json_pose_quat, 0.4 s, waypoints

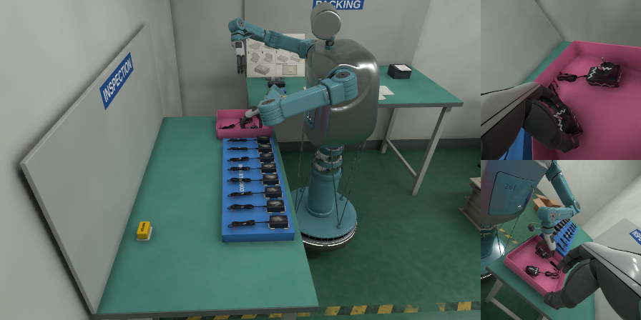R 469 -240 263, -1 1 -100, 0 100 1, 53, tips 15 12 124, 21 81 125, 4 80 125. L 421 -11 29, 0 0 -100, -100 -1 0, 61, tips 14 -8 125, 21 -83 125, 4 -83 125. Base. Camera 541 1431 838, -3 -82 -57, -100 4 0
{"right": {"position": [0.469, -0.240, 0.263], "rotation": [0.004, -0.002, -1.000, -0.004], "gripper": 0.053, "thumb": [0.015, 0.012, 0.124], "index": [0.021, 0.081, 0.125], "middle": [0.004, 0.080, 0.125]}, "left": {"position": [0.421, -0.011, 0.029], "rotation": [0.001, -0.709, 0.705, 0.001], "gripper": 0.061, "thumb": [0.014, -0.008, 0.125], "index": [0.021, -0.083, 0.125], "middle": [0.004, -0.083, 0.125]}, "base": [0.000, 0.000, 0.000]}

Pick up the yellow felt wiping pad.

{"right": {"middle": [0.004, 0.081, 0.125]}, "left": {"position": [0.421, -0.011, 0.030], "gripper": 0.073, "thumb": [0.015, -0.003, 0.125], "index": [0.021, -0.090, 0.125], "middle": [0.004, -0.090, 0.125]}}
